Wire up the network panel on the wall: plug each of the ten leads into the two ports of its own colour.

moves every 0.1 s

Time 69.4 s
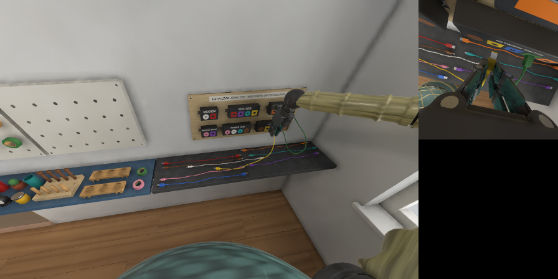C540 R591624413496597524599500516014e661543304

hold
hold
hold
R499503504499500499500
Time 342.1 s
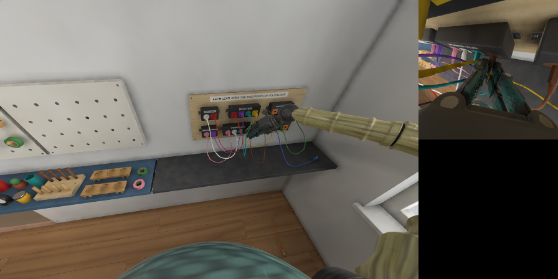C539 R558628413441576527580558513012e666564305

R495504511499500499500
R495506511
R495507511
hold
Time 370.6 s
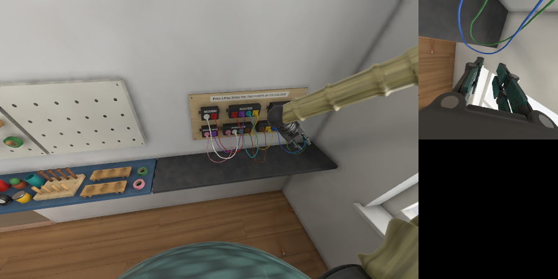C540 R609614375571570510569428507030e629494305

R513525479500511515500e538524480
R512526481502513514500e536526481
R512527482502514513500e535527481
R513528483502514513500e535530479
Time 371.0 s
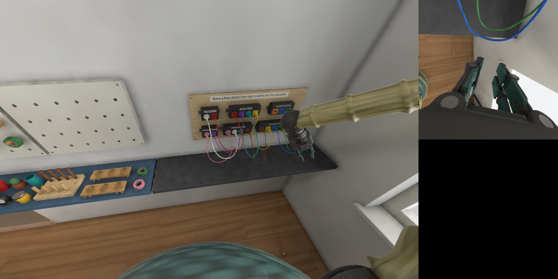C540 R614625367556583499583445491030e645504296

R514532483502514514500e536534477
R515533483503513514500e535537475
R515536483503513513500e535539473
R515537484502514513500e530536474
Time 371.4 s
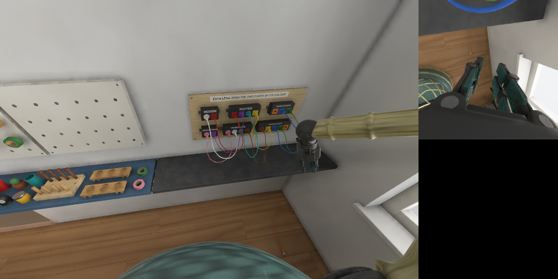C540 R621641360536593493588463471030e660520286

R514539484502514514500e515516481
R514538485502513513500e499492491
R513538485502513513500e491482500
R511538485503514513500e491485504
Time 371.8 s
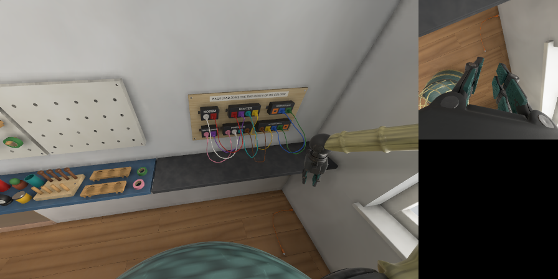C540 R627659353515598490586482452030e662521281

R511539486503514513500e492490508
R512541486503514513500e494497512
R513542487502514512500e494502518
R511542488500515509500e495508522
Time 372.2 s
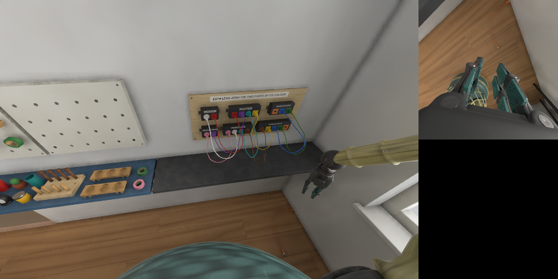C540 R632677347495600492575499434030e659519287

R509541488498517505500e499517522
R508540488496518501500e504524519
R507539489495518500500e506529517
R507541489495518499500e506532516
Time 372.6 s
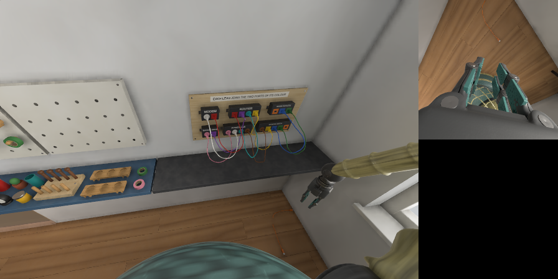C540 R637695343490599488555495417030e661529296

R507543489495518499500
R506543490495519500500
R505542491496519500500e508537509
R504542490496518499500e507538508
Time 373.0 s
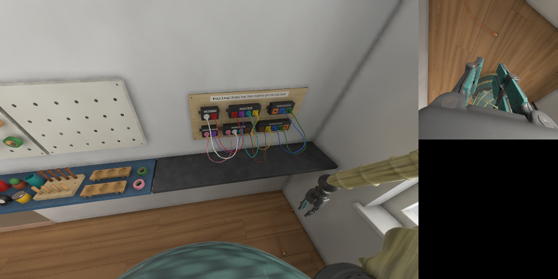C540 R639714338486598483530488405030e664545301

R503541491495517499500
R503540492496517500500
R503537493496516500500
R503535493497515500500e503534504
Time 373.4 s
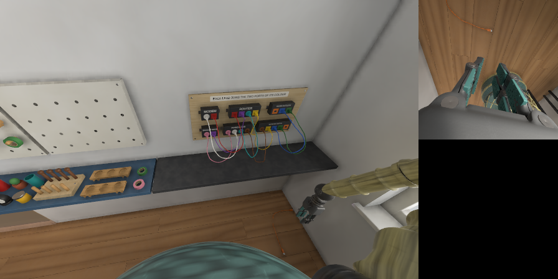C540 R640731335482596480505481402030e665561305

R502534494497514500500
R502535493497514500500e494528515
R502535494496514499500e488526523
R501535494496514499500e486527525
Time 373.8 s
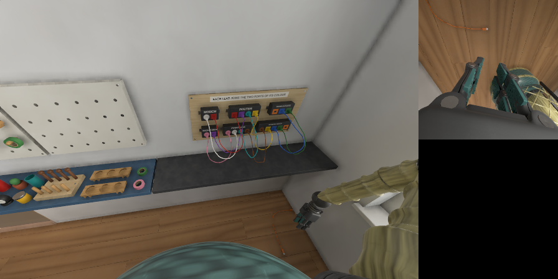C540 R641748332479595478484474405030e662575311

R501536494497515500500e485529522
R501538494497516500500e486534519
R501540494496516499500e486537516
R502543494497517498503e485539514
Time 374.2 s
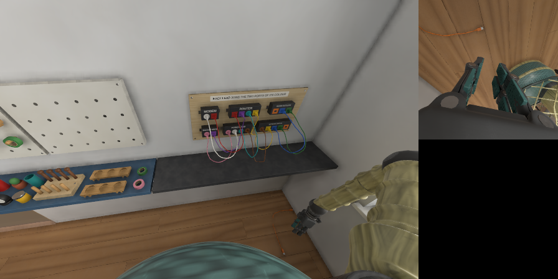C540 R642764329474594478462469413030e656589320

R502545494498518496500
R501546494499518494500
R501546494499518494500
R501546495500519494504
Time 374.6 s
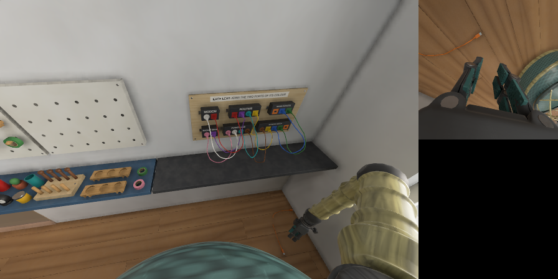C540 R643785327476595482438471427036e650608323

R501547495500519494500
R501547495500519493500
R500546496499518494500
R500546496499518494504
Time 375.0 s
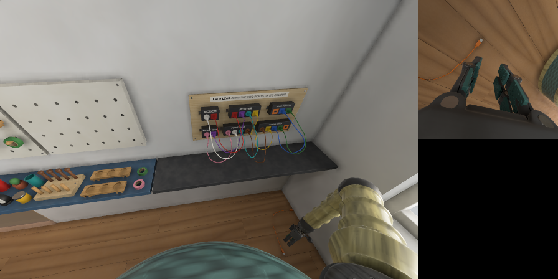C540 R643806325480597486418476448040e643628321

R500547496500518493500
R500547497500518493500e478548488
R499547497500519494500
R500545497500518494503
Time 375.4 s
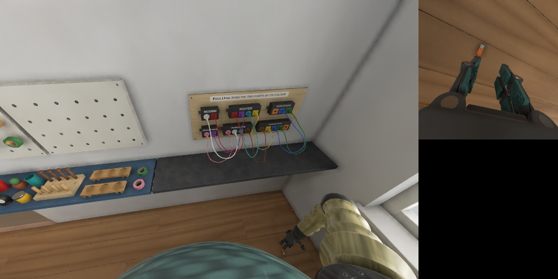C540 R643827323485598490405483473044e632649316

R499536497500514495500
R499524499500509496500
R500511501500505497500
hold
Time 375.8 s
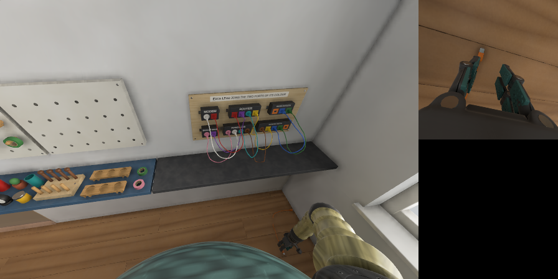C540 R643836323489599491402487486044e623663312

hold
hold
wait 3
R501499500
hold
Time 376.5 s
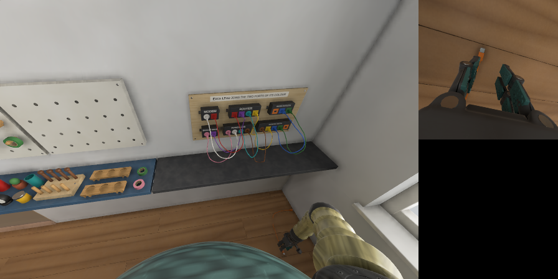C540 R643836323489599491402488485044e623662312

R501500501
hold
hold
R500500499
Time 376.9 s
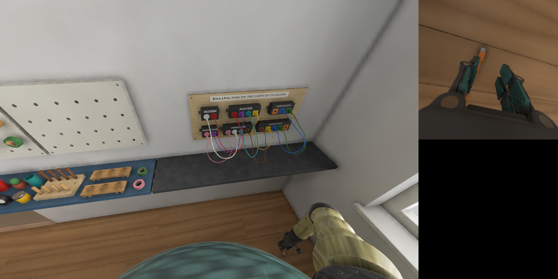C540 R644836323489599491402488485044e623663312

R500504499e502505499
R500512500e502512499
R499517500e501517500
R499516500e501516501
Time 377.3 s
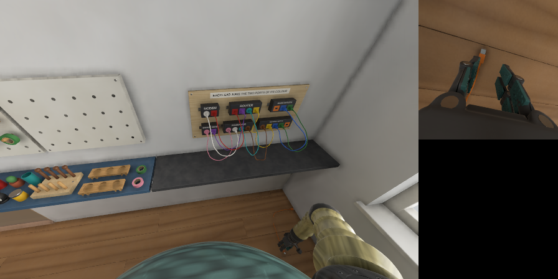C540 R643836322489599491402488485044e623662311

R500510501e501510501
Re500504500
hold
hold
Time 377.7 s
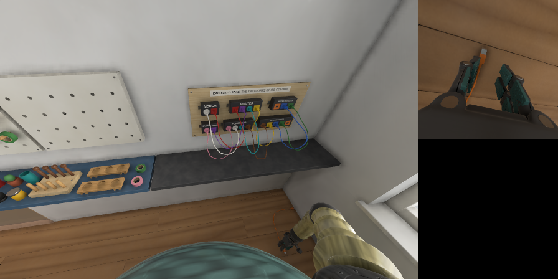C540 R644836323489599491402488485044e623662312

R500500499
hold
R501501502501500499494
R502504505503500497500
R504508508504500494485
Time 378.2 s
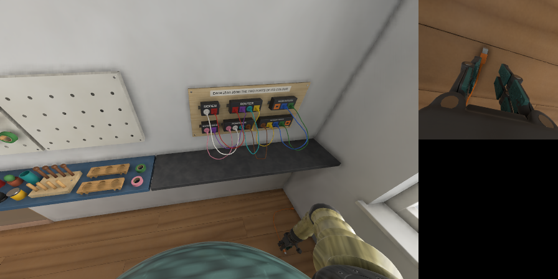C540 R644837324491599493402490485038e623663311

R505512510506499492500
R505513508506499493500
R504512502503500496500
R503511499
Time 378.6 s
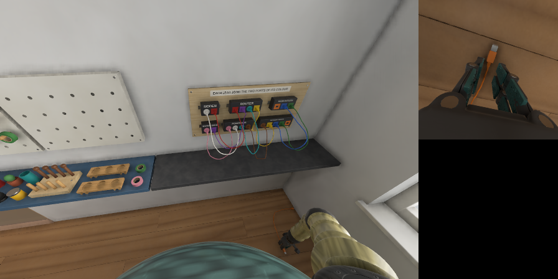C540 R646842327499600499401499484029e619669308

R502511496
R502507496
R500503498
hold
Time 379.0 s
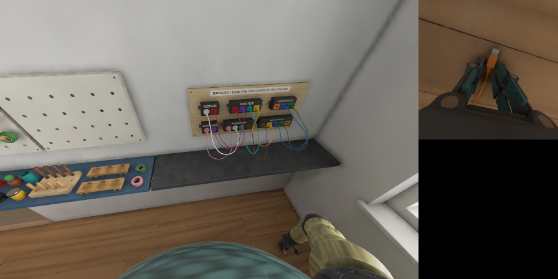C540 R647846325500600500401500484029e616673304

hold
R500501499
R501503498
hold
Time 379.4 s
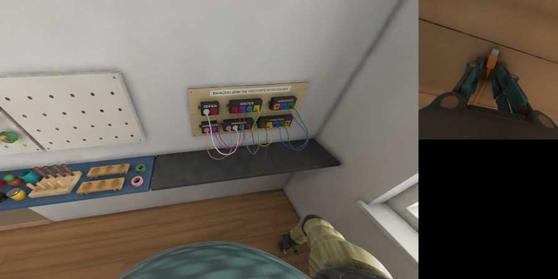C540 R647846325500600500401500484029e615675303

hold
hold
R500502499
R500503498
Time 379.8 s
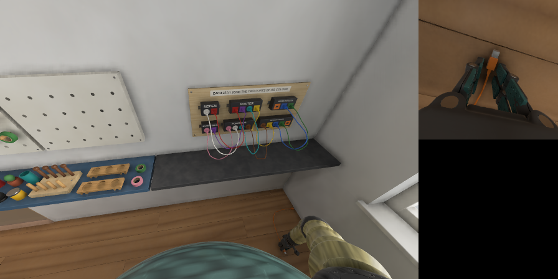C540 R647847325500600500401500484029e615675303

R500503498
hold
hold
R500502499
R500502499500500500490
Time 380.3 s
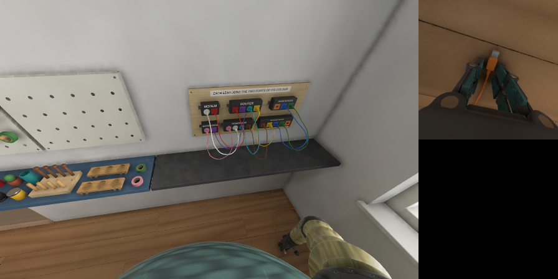C540 R647847325500600500401500484029e615675303

R500502499500500500490
R500502499500500500490
R500501500501500500480
hold
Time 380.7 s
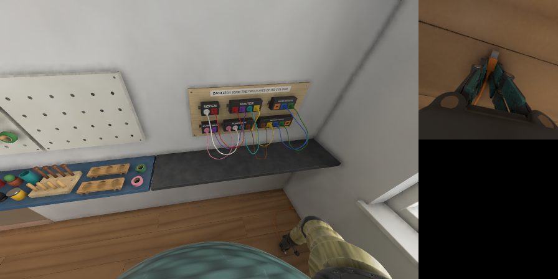C540 R647847324500600500401500484015e615675303

R500501500500500500500
hold
hold
R500490500499500502500
